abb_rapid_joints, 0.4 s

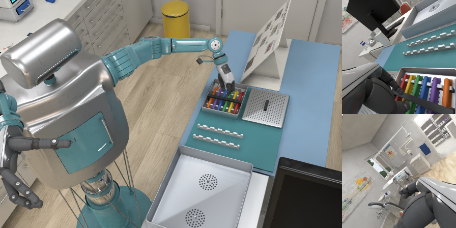R joints 125 38 -66 109 -131 95 -26, 509 -152 705, 83 55 -10, 54 -84 -11, 96, tips 15 -12 123, 21 106 124, 4 106 125. L joints -47 44 63 78 97 -69 -66, 160 672 81, 1 0 -100, -99 13 -1, 7, tips 15 -31 124, 15 -63 126, 6 -43 74. Torso joints 385. Base. Camera 947 -158 1233, -55 36 -75, 63 77 -9
T_ROB_R: MoveAbsJ [124.6,38.1,-65.7,109.3,-131.4,95.3,-26.5], vmax, fine, tool0;
T_ROB_R: g_MoveTo 96.0;
T_ROB_R: Set_thumb [15.0,-12.0,123.1];
T_ROB_R: Set_index [21.2,105.6,124.3];
T_ROB_R: Set_middle [4.0,106.3,125.3];
T_ROB_L: MoveAbsJ [-47.1,44.5,63.5,77.8,97.3,-68.7,-65.6], vmax, fine, tool0;
T_ROB_L: g_MoveTo 7.4;
T_ROB_L: Set_thumb [14.9,-31.0,124.1];
T_ROB_L: Set_index [15.4,-63.4,125.7];
T_ROB_L: Set_middle [6.1,-43.3,74.4];
Set_torso [385.2];
Set_base [0.0,0.0,0.0];

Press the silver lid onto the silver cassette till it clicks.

T_ROB_R: MoveAbsJ [124.5,38.1,-65.7,109.4,-131.4,95.3,-26.4], vmax, fine, tool0;
T_ROB_L: MoveAbsJ [-48.3,36.0,66.1,93.0,79.4,-58.0,-32.1], vmax, fine, tool0;
T_ROB_L: g_MoveTo 7.8;
T_ROB_L: Set_thumb [15.1,-31.1,124.1];
T_ROB_L: Set_index [15.2,-63.3,125.6];
T_ROB_L: Set_middle [5.7,-43.6,74.0];
Set_torso [386.1];
Set_base [0.2,-0.1,0.0];
